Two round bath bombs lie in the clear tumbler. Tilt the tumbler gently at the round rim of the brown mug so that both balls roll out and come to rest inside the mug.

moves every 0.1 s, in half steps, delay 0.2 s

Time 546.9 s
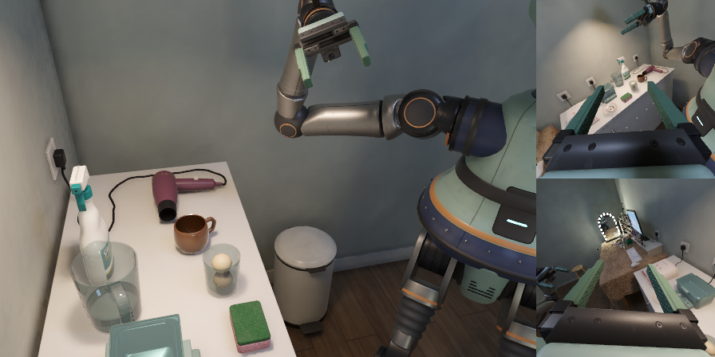C532 R524553412505517401409541502080e515611492 L609576370408515537539516591080e695632345

hold
R496508501502502499500
R491522503504504501500
R479542507509508501500
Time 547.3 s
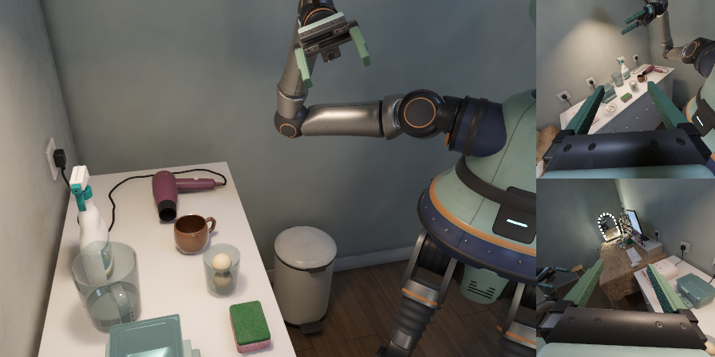C532 R524553412504517402409541503080e515611492 L609576370408515537539516591080e695632345

R470562510513512502500
R462580513518514503500
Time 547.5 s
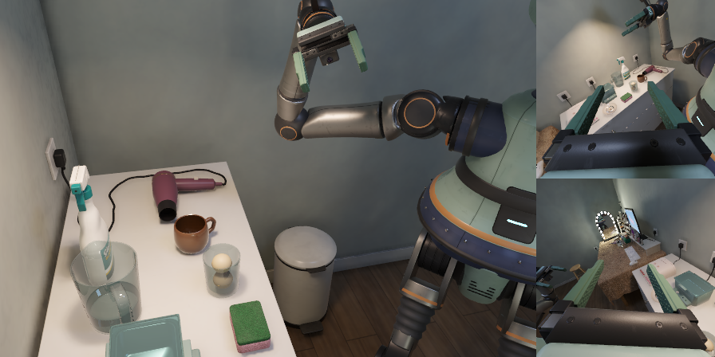C532 R522558412501520402409540507080e516614491 L609576370408515537539516591080e695632345

R457594516520516504500
R455602517520518504500
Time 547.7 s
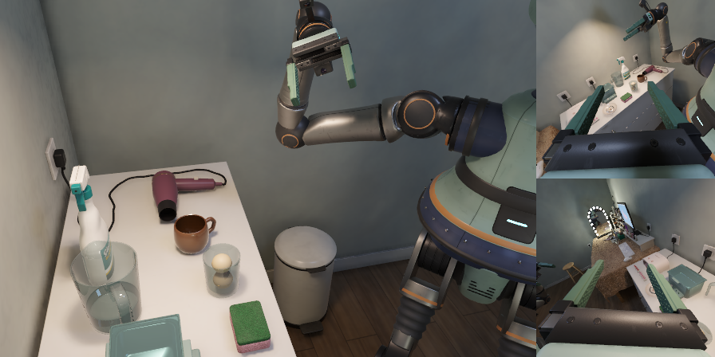C532 R518566414496526404409539514080e517620489 L609576370408515537539516591080e695632345

R456602519522520503500
R456602519524520503500e536548520
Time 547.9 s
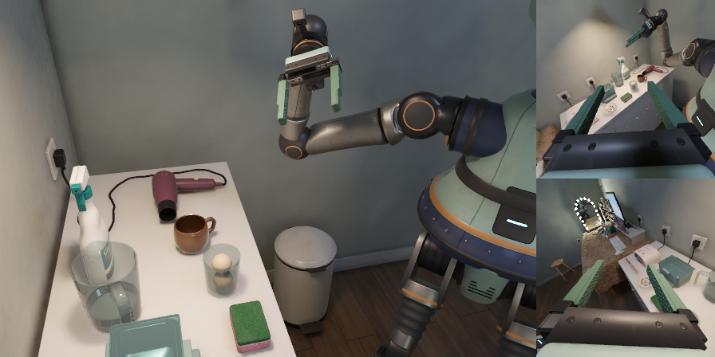C532 R513577416489533406410536523080e520628488 L609576370408515537539516591080e695632345

R458602520522518503500e544546532
R458604520522518503500e549548526
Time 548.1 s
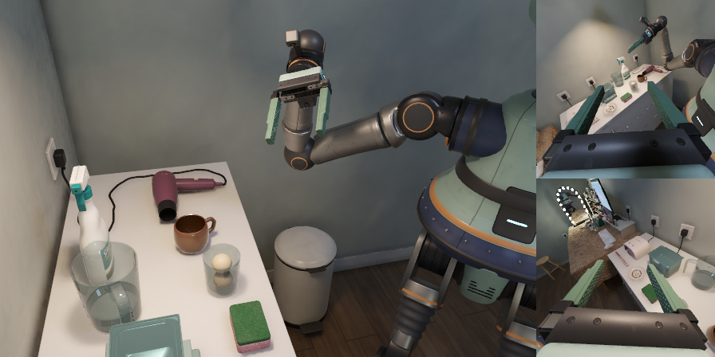C532 R508589418482541411411533533080e524633489 L609577370408515537539516591080e695632345

R460602519522520503500e551538534
R461602521522520503500e552530542
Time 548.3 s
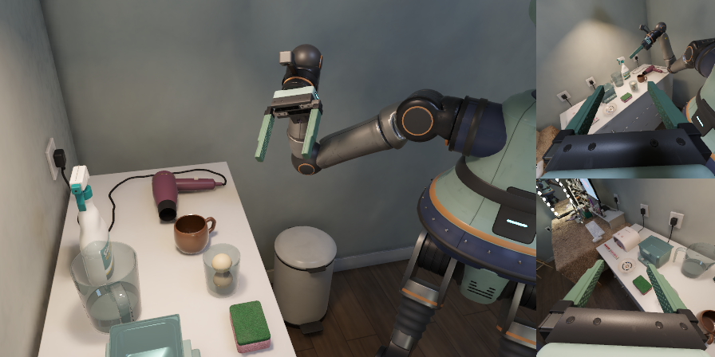C532 R503600420475547416413529541080e529639492 L609576370408515537539516591080e695632345

R461604523522520503500e553530533
R463602523522518503500
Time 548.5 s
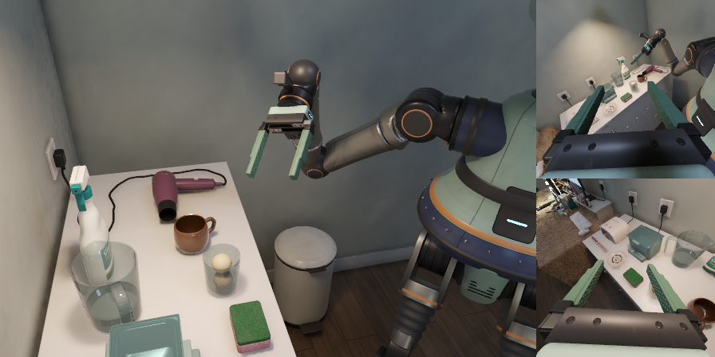C532 R499612422468554422417524550080e536643497 L609577370408515537539516591080e695632345

R465602522522518503500
R466604524522520503500
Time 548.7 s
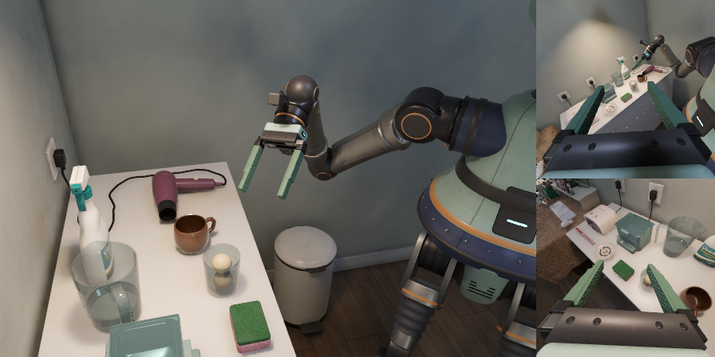C532 R494623425463560429420518557080e541646499 L609576370408515537539516591080e695632345

R466604524522520503500
R471592522520518504500
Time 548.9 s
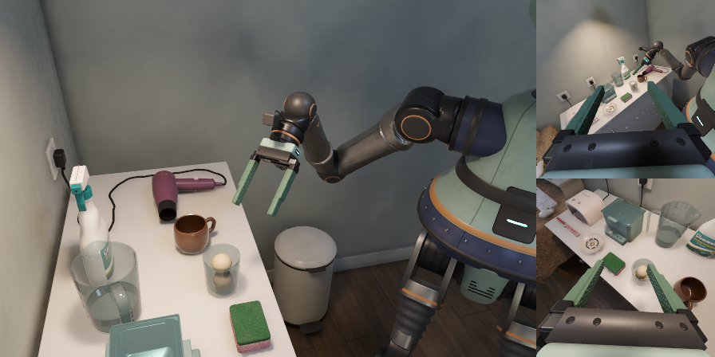C532 R491634427457565437424512564080e547649502 L609576370408515537539516591080e695632345

R477578518518516503500
R484556514513512502500
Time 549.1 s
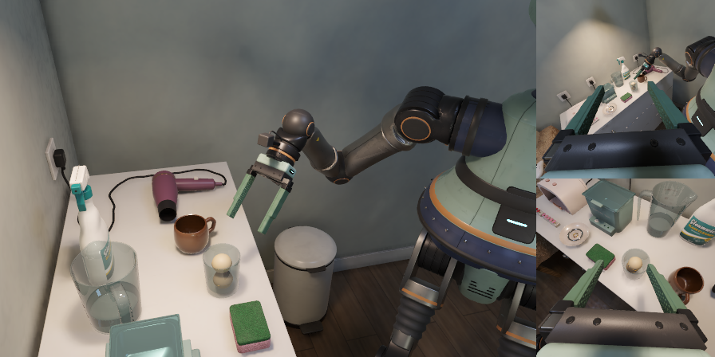C532 R487645430452569446429506570080e552651503 L609576370408515537539516591080e695632345

R490538509509508501500
R496518506
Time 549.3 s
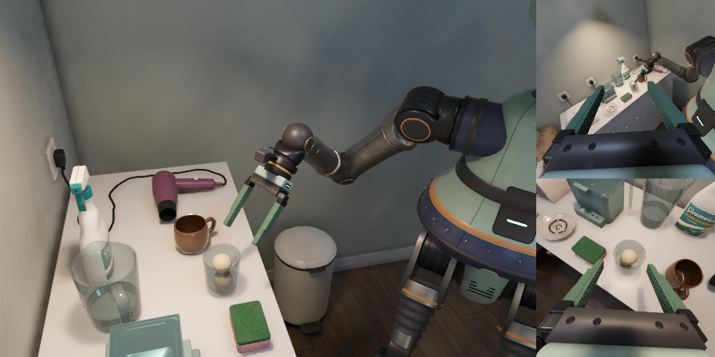C532 R485652431449571452432501574080e554651504 L609576370408515537539516591080e695632345

R499506503
hold
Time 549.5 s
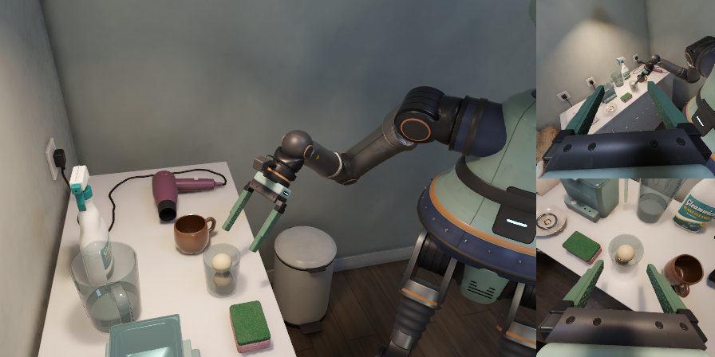C532 R485654432448572454433500575080e555652504 L609576370408515537539516591080e695632345

hold
R494516494
R487534485
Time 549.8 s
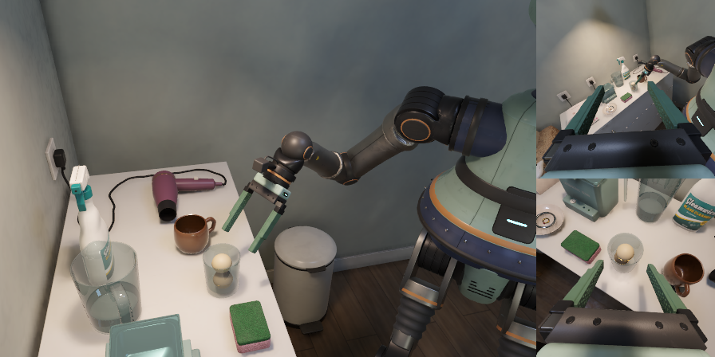C532 R485654432448572454433500575080e555652504 L609576370408515537539516591080e695632345

R482546478
R477552476
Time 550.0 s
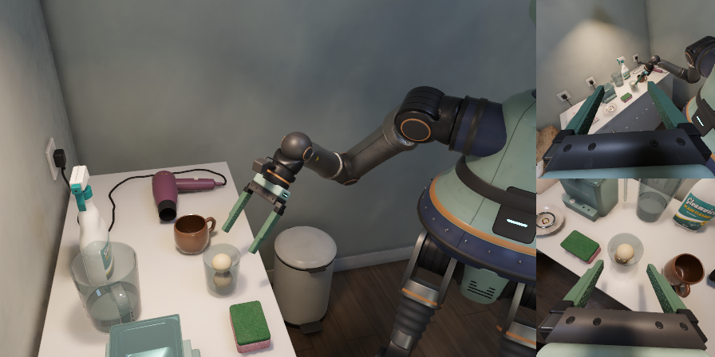C532 R483657431448572454434500575080e555652503 L609576370408515537539516591080e695632345

R475554477500500500500
R475552477
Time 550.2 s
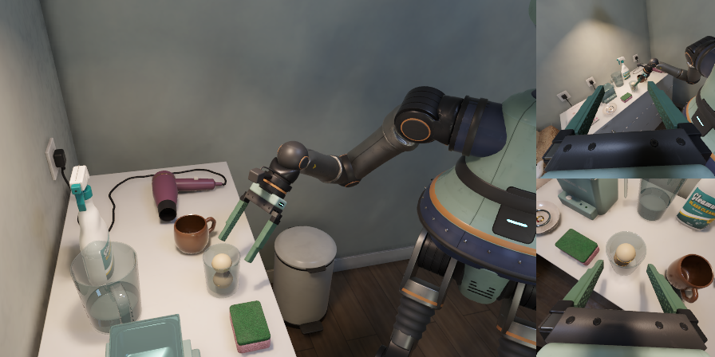C532 R481662428448572454433500575080e556653502 L609576370408515537539516591080e695632345

R478542478
R479534482
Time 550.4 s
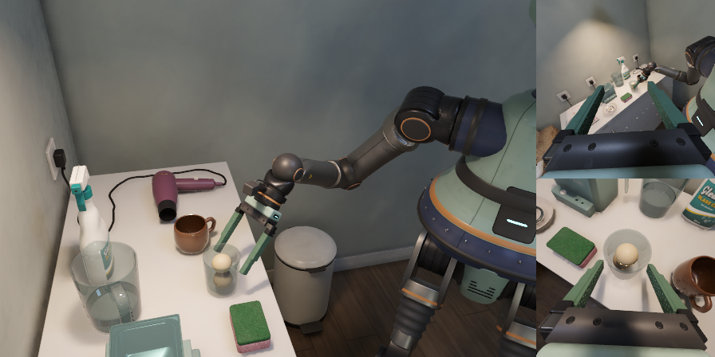C532 R479668426448572454433500575080e555654500 L609576370408515537539516591080e695632345

R482526485
R485520488
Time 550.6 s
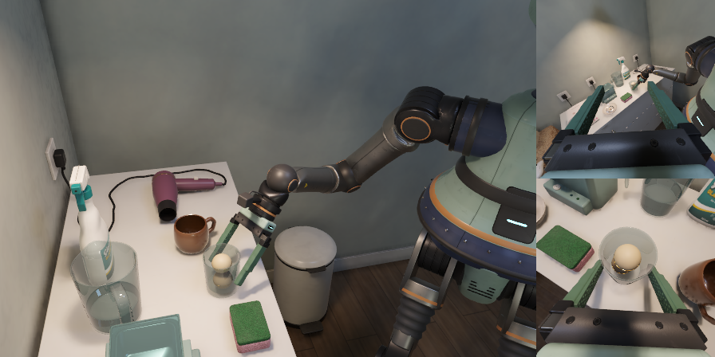C532 R476673424448572454434500575080e554655498 L609576370408515537539516591080e695632345

R491510492
R497504497
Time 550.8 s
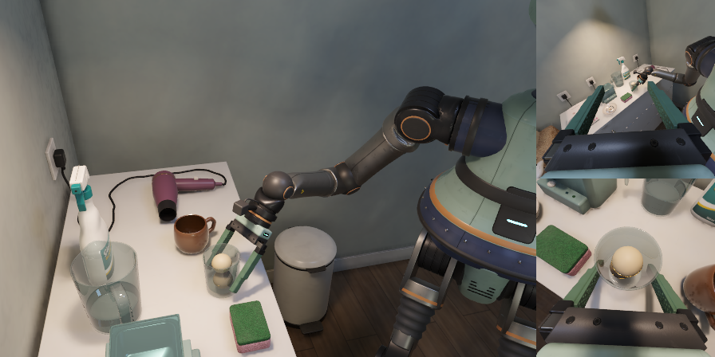C532 R474675422448572454433500575080e554655497 L609576370408515537539516591080e695632345

hold
hold
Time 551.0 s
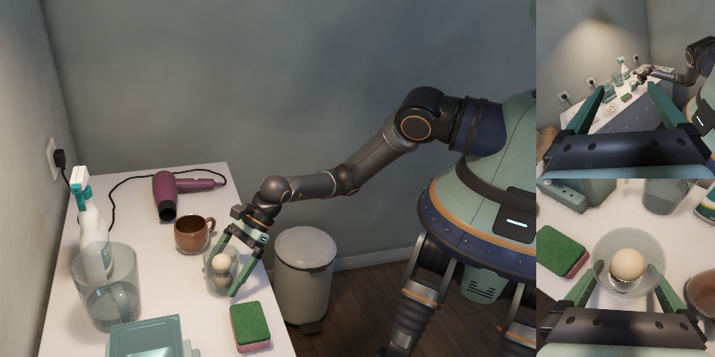C532 R473676421448572454433500575080e553655496 L609576370408515537539516591080e695632345

R500500500500500500484
hold
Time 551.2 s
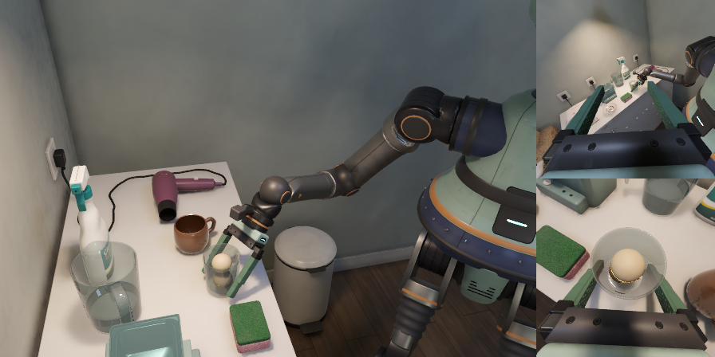C532 R473676421448572454433500575080e553655496 L609576370408515537539516591080e695632345

hold
hold
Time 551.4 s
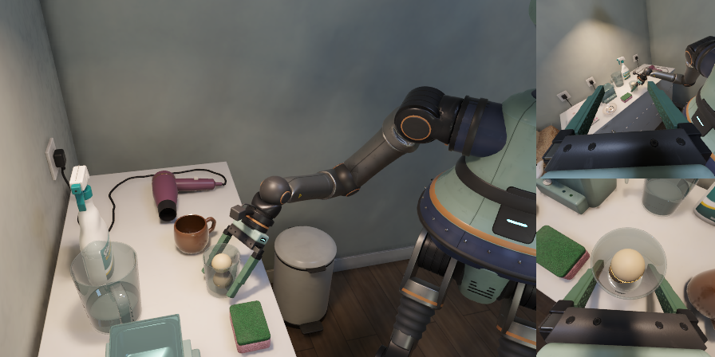C532 R473676421448572454434500575075e553655496 L609576370408515537539516591080e695632345

hold
hold
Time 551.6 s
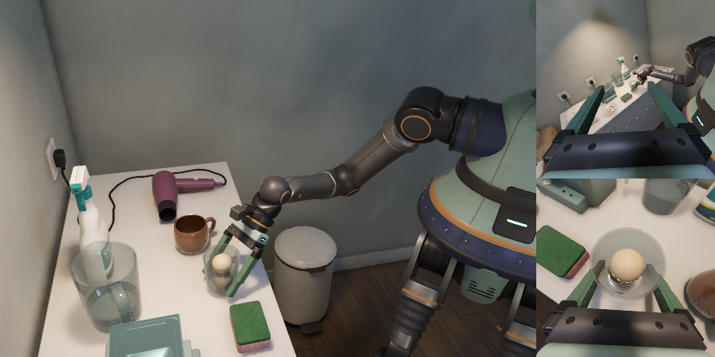C532 R473676421448572454434500575075e553655496 L609576370408515537539516591080e695632345

R500492500
R500480500
R500458500
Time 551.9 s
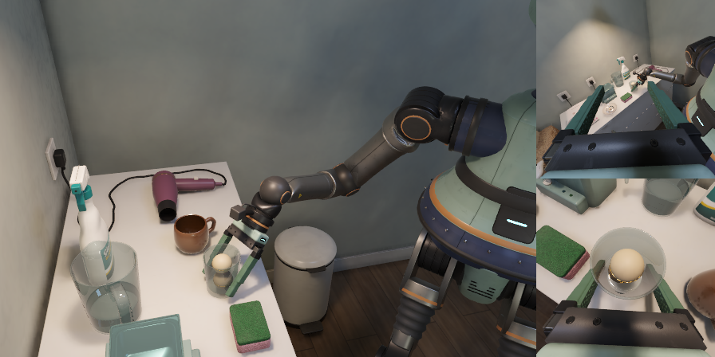C532 R473676421448572454433500575075e553655496 L609576370408515537539516591080e695632345

R500440500
R499420503499504498500
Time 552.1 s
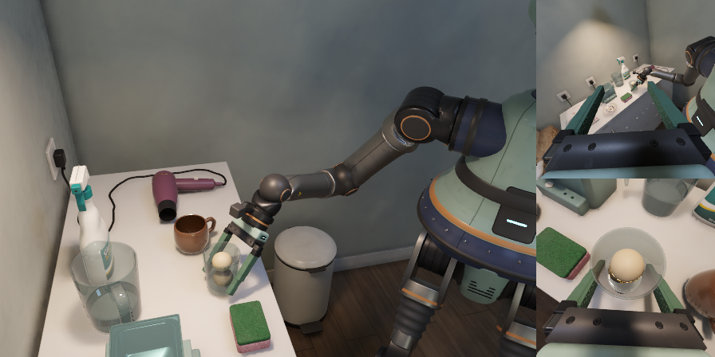C532 R473672421448572454434500575075e552655496 L609576370408515537539516591080e695632345

R497412505498510494500
R496432508494516487500
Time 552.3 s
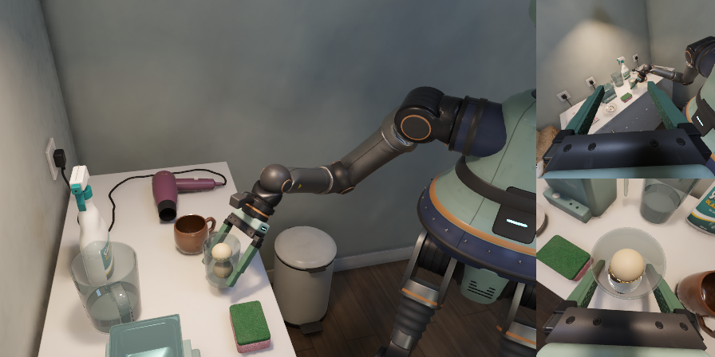C532 R473664421448572454434501575075e548653496 L609576370408515537539516591080e695632345

R499458509489520478500
R499478509486522475500
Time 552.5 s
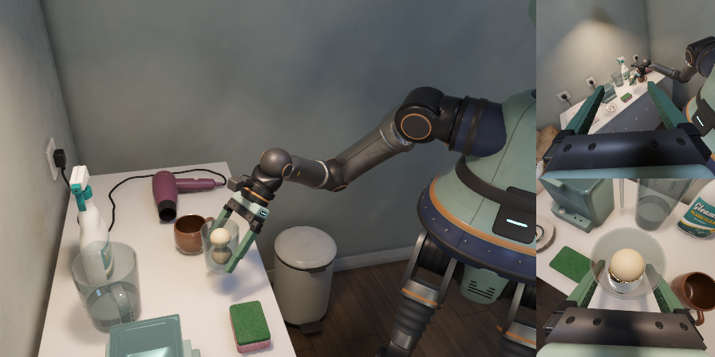C532 R473656422449574456439505579075e543651494 L609576370408515537539516591080e695632345

R498486507484522476500
R497490505484522478500
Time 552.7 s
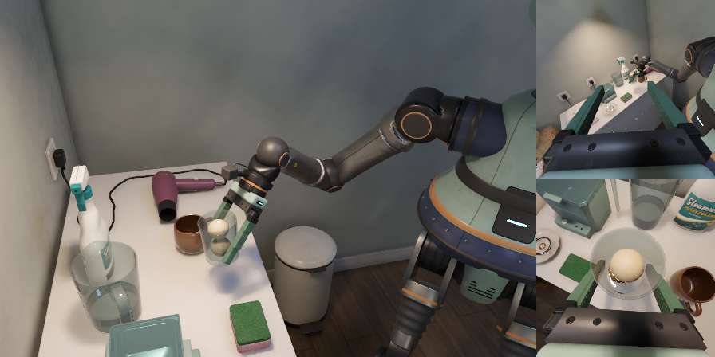C532 R473654423453576456447515583075e541650492 L609576370408515537539516591080e695632345

R496492506482522478500e498508473
R494494506482522478500
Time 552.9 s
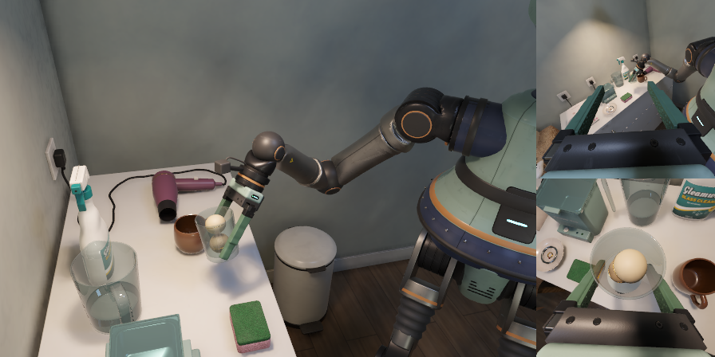C532 R473653424456577455456525586075e540650490 L609576370408515537539516591080e695632345

R494494506480522479500
R490494508480522479500
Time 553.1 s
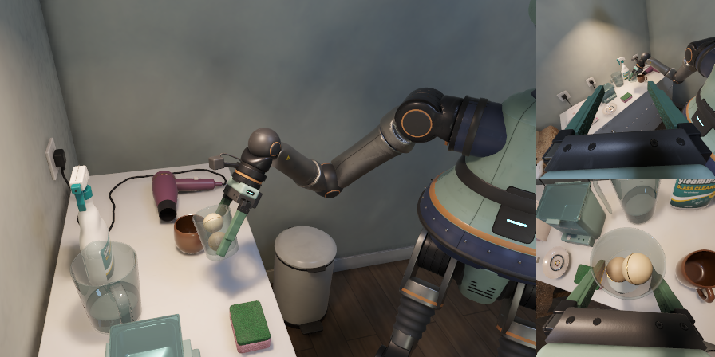C532 R472652425458578453465534587075e540652487 L609576370408515537539516591080e695632345

R489496506479522480500
R487496506479522482500
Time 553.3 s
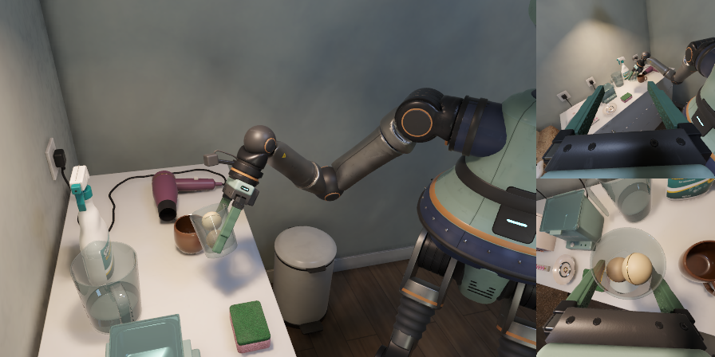C532 R471652425461577450476544587075e540652485 L609576370408515537539516591080e695632345

R487496506477520482500
R485496507475520483500
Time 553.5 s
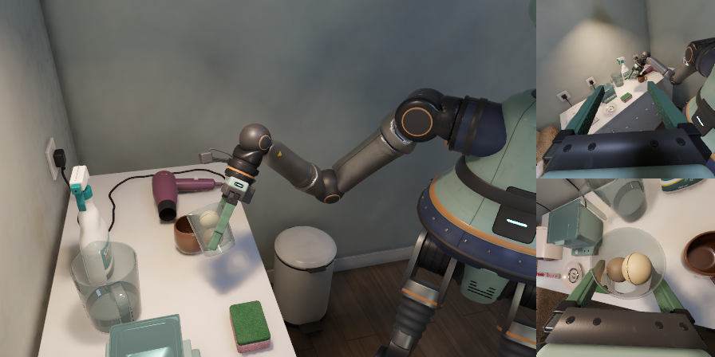C532 R469652426462576447487552584075e540653483 L609576370408515537539516591080e695632345

R484498508476520485500
R485498507476518485500
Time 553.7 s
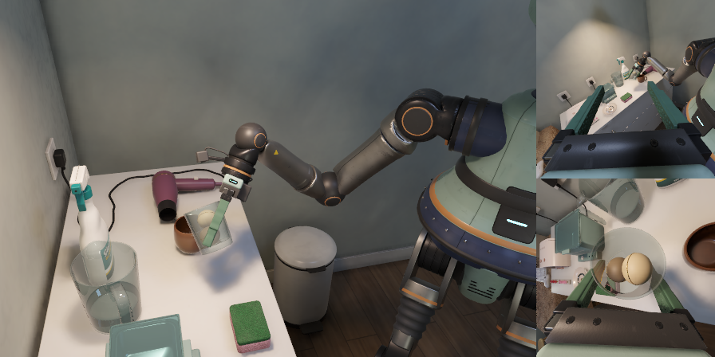C532 R468651427463573443497561580075e541654481 L609576370408515537539516591080e695632345

R487500506473516483500
R487498506474514485500
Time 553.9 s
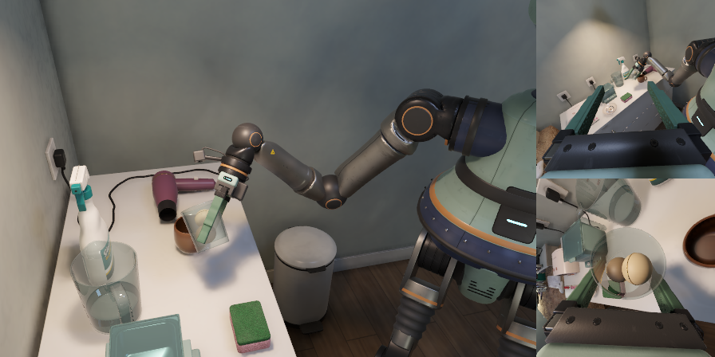C532 R466651428463570439506568573075e542655479 L609576370408515537539516591080e695632345

R489498506475512489500
R492500507480510492500e506508481
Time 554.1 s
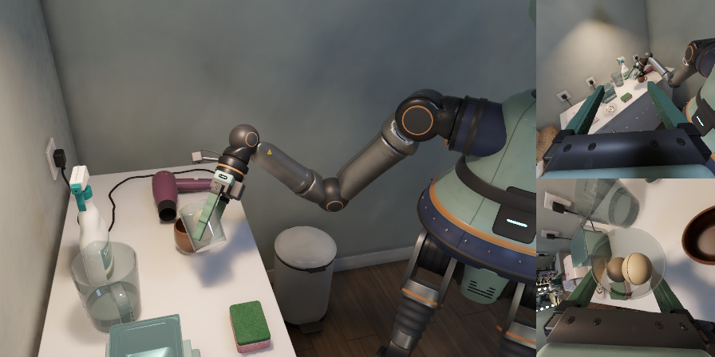C532 R465652428464565434514574565075e543656477 L609576370408515537539516591080e695632345

R495500504487506494500
hold
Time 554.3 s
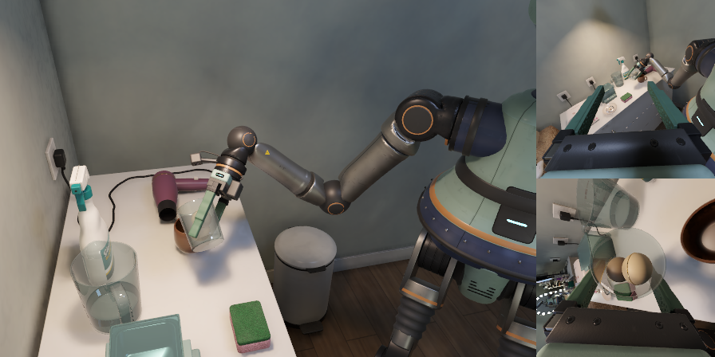C532 R464652429463561430519579559075e544657475 L609576370408515537539516591080e695632345

hold
R501498502500500500500
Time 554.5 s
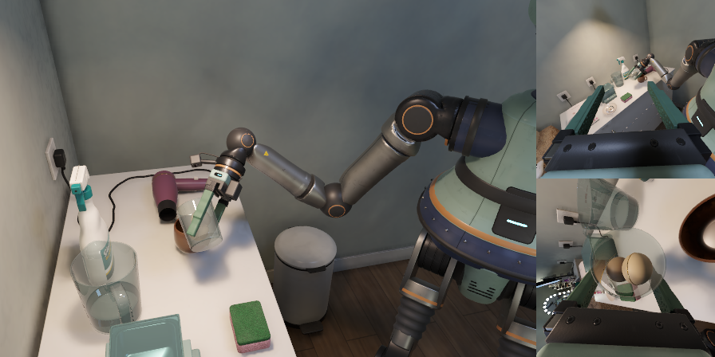C532 R463652429463560429521580557075e544657474 L609576370408515537539516591080e695632345

hold
R500498500497500499500
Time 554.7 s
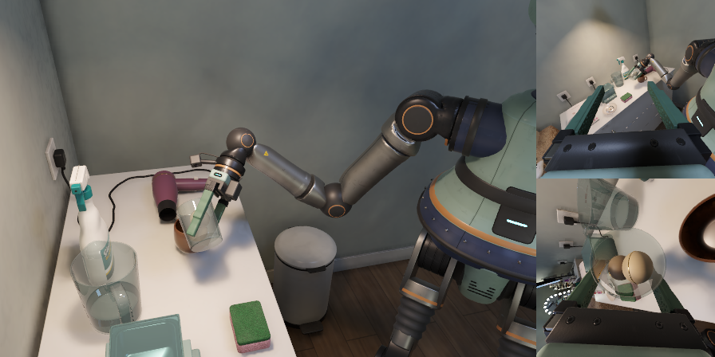C532 R463652429463560429521580557075e544657475 L609576370408515537539516591080e695632345

R498500501493502498500
R497500503488504496500
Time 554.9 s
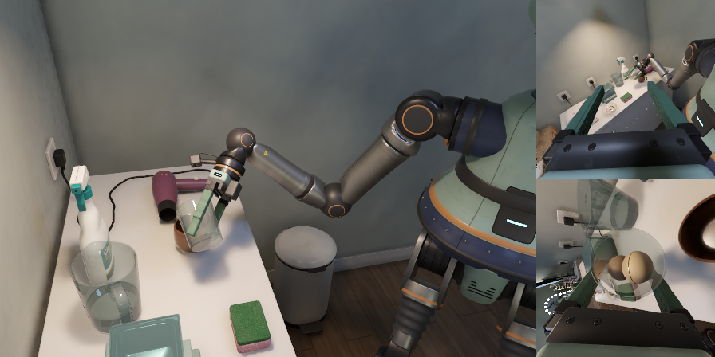C532 R463652429464560428521580556075e544657474 L609576370408515537539516591080e695632345

R494500508480506492500
R493502511475506489500
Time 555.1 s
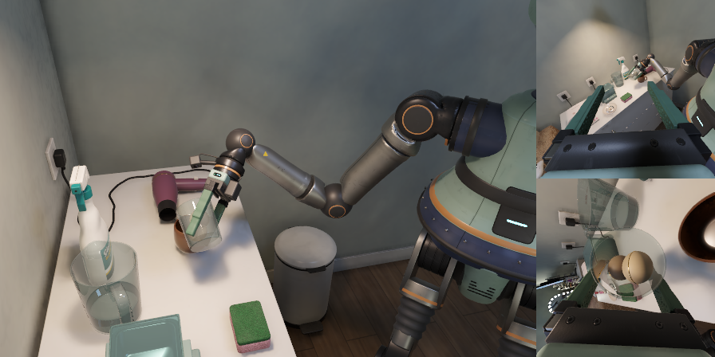C532 R463652429464557426523582552075e544657474 L609576370408515537539516591080e695632345

R493502511471504489500
R495504510468502487500
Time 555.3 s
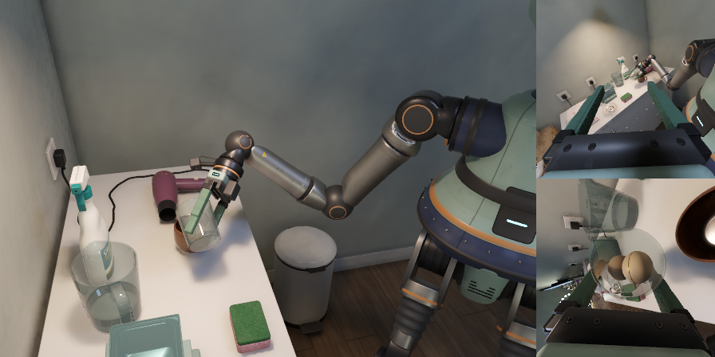C532 R462652431464551422528586544075e545658473 L609576370408515537539516591080e695632345

R496504508471502489500
R496504508473502490500
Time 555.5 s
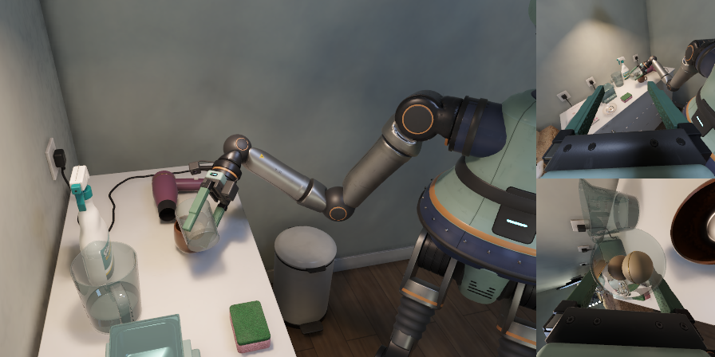C532 R461653432466543416532589533075e545658472 L609576370408515537539516591080e695632345

R498498507476500491500
R498494507479500492500
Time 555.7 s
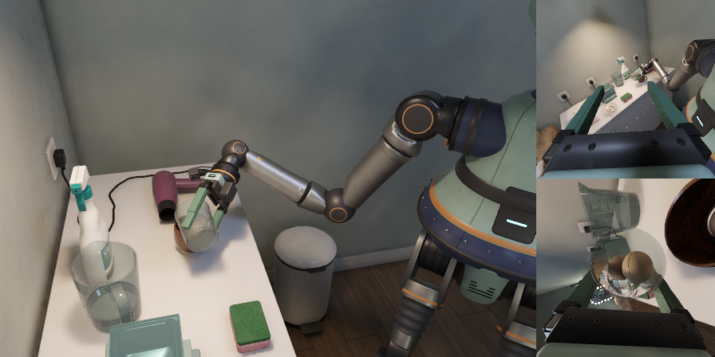C532 R461654433467536413536590523075e546658471 L609576370408515537539516591080e695632345

R497490505483500493500
R499490504485500492500
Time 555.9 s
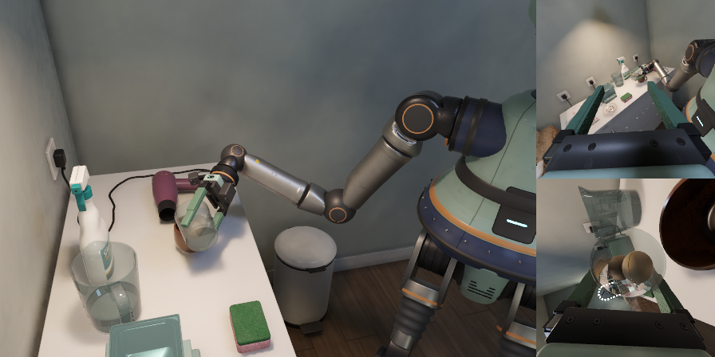C532 R460653433468529410539591516075e546658470 L609576370408515537539516591080e695632345

R499488504485500494500
R499488504485500494500e494496489
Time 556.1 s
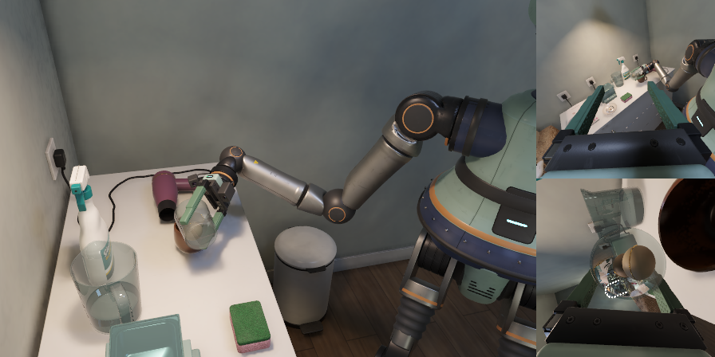C532 R460652434469525408542590510075e545658470 L609576370408515537539516591080e695632345

R497490505487500494500
R497490505488500496500
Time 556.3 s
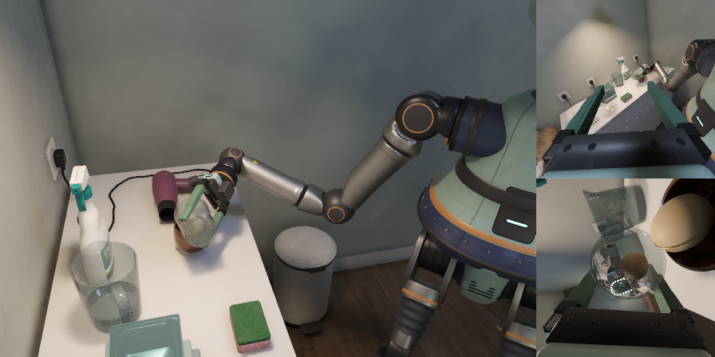C532 R460651434469520407543590505075e544658469 L609576370408515537539516591080e695632345

R498490507488500496500
R499490504488500496500
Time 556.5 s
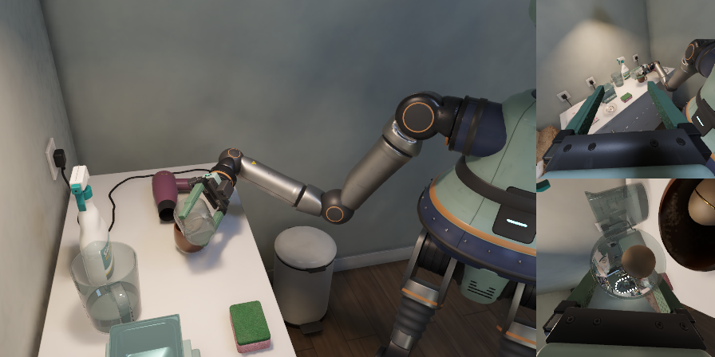C532 R460650435470516406545589501075e544657468 L609576370408515537539516591080e695632345

R497492505487500494500
R498490507485500494500
